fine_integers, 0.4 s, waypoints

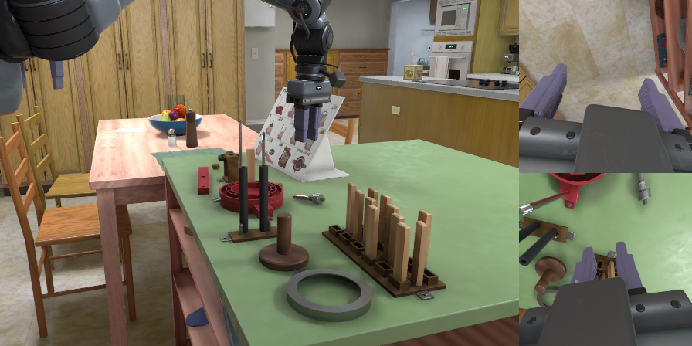R 377 -602 194, 3 4 -100, 81 -58 0, 27. L 387 63 298, 0 0 -100, 0 -100 0, 94. Base. Camera -613 -698 380, 94 19 -27, 20 -98 0
37666,-60236,19351,-27703,-14204,-671,2738,38684,6283,29780,31414,-9,-10,9400,0,0,0

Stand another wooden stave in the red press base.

31188,-67802,16850,-30342,-7834,-79,2738,38676,6253,29798,31419,-9,-11,9400,13,5,-3
